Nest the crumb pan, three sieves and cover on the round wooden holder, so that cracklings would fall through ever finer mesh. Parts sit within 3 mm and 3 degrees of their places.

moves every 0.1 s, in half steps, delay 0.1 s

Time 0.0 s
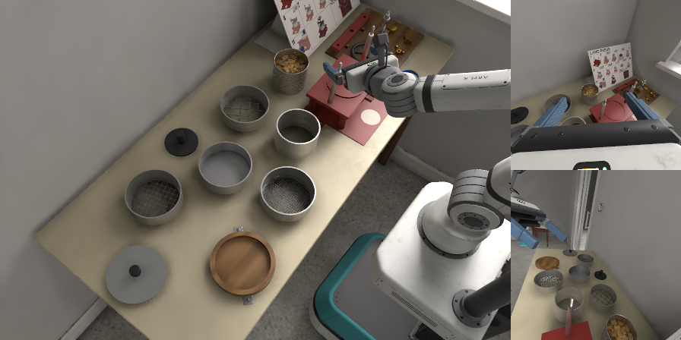C559 R561689445475544586592484534110e651622359

hold
R494504499500498500500
R483512498499492498500
R466526497497484497500
R449540495497478497500
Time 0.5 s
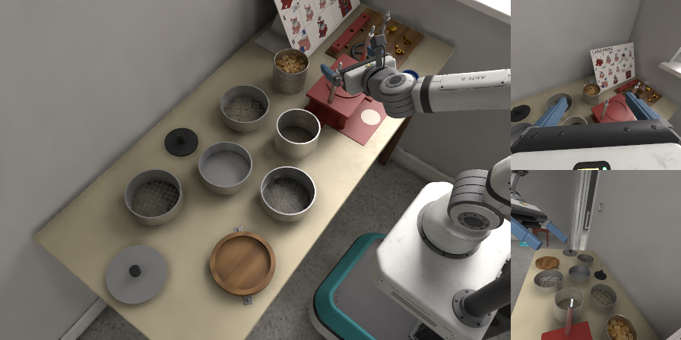C559 R558690445472545585591484538110e650622359

R432552494495472494500
R421560493492468494491
R418564493488466495500
R419566490485466494484
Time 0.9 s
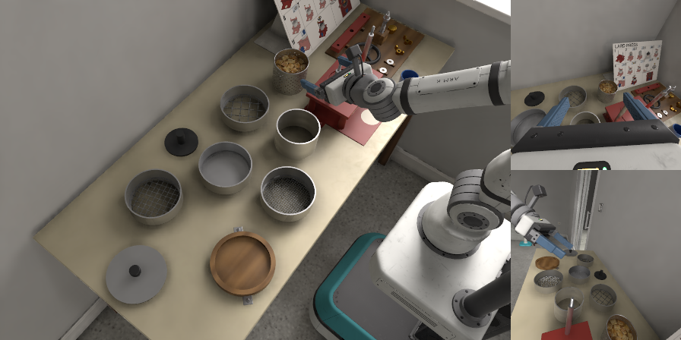C559 R544702444458549576581482556101e640620364

R419566490484466493500
R419564490482466491474
R420564488481468490500
R422564487480470488472
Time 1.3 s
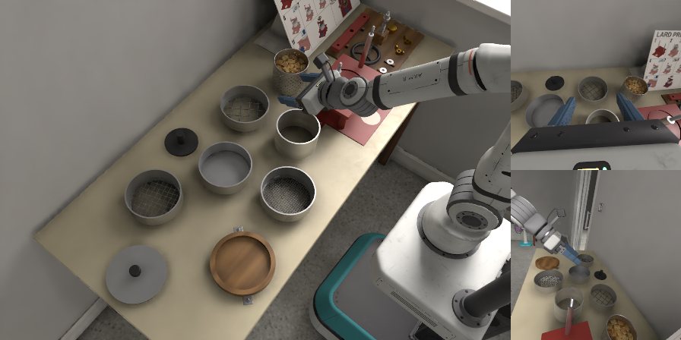C559 R527715442445560558564486575072e625620372

R423564489480470488500
R424564490481470487477
R429560489483472486500
R437552490484476487500
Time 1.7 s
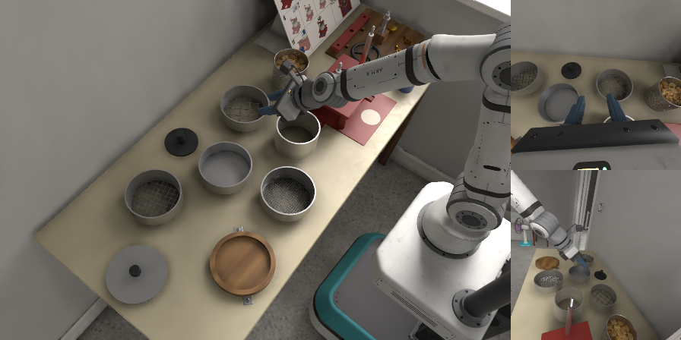C559 R511730440442572537546492588036e608624382

R444546492487480487497
R441550492487478485500
R434562490488476479500
R437566490489476478500
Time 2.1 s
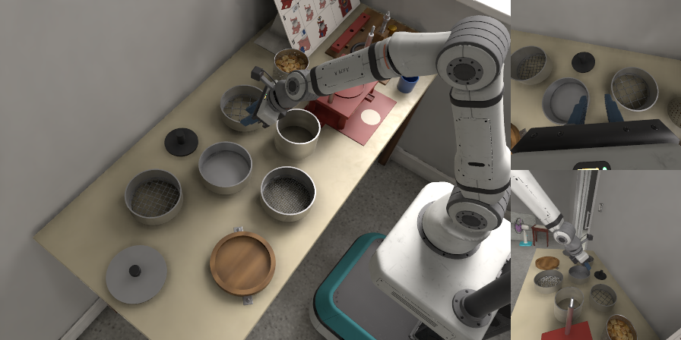C559 R499741438445581520530497595032e594630390

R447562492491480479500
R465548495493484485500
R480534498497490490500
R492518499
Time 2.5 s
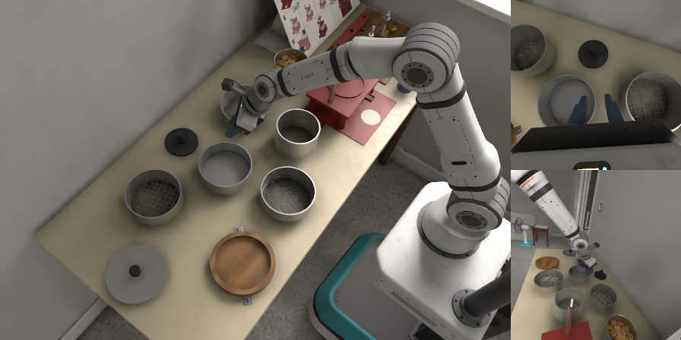C559 R489753436455589508517500599032e580640397

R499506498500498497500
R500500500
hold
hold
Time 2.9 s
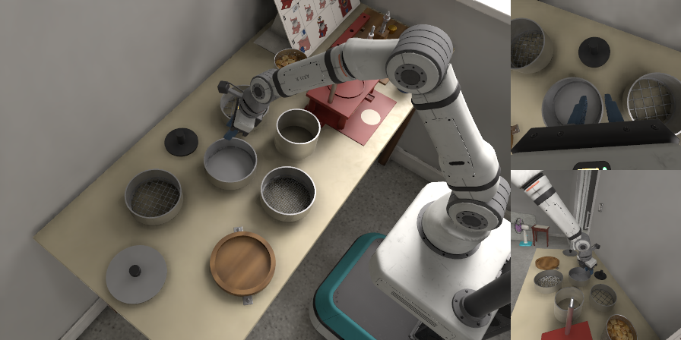C559 R488755436457590507516500599032e578642398

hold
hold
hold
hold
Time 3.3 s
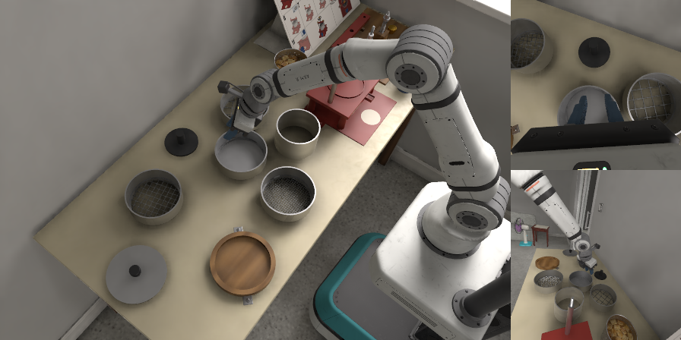C559 R488755436457590507516500599032e578642398

R503496485500498500500
R509492467500496500500
R518488441499492498500
R524486423497488497500
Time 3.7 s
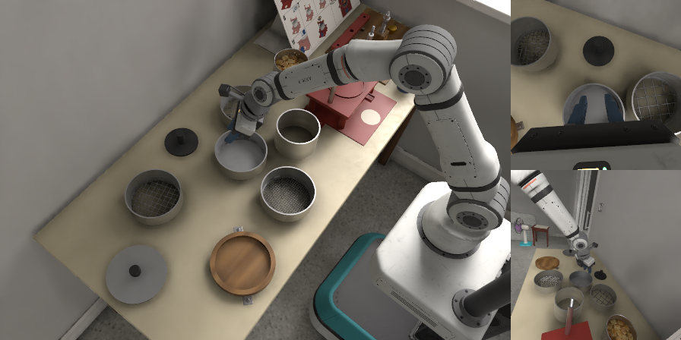C559 R490754432457590506514500599032e579641396

R525488411499486496500
R525496414500486497500
R518510438500492497500
R512520467
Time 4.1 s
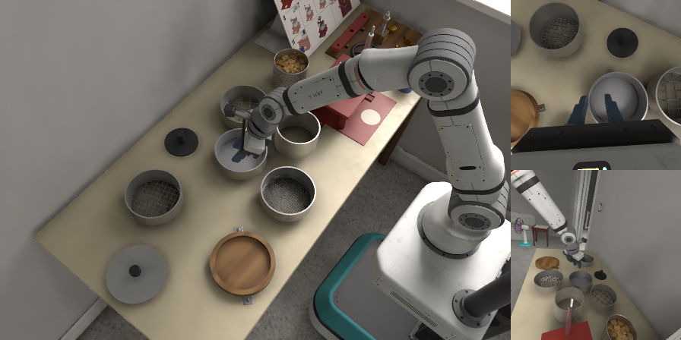C559 R495752414459591502504500600032e583636389

R503516487499502498500
hold
hold
hold
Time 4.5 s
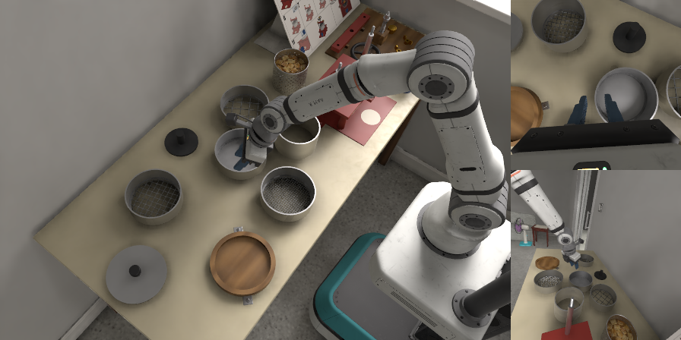C559 R495755412459591502505500600032e582636387

R499514498500502500500
R496530498500506500500
R493550498500510500500
R490560501500514500500
R492558499500512500500
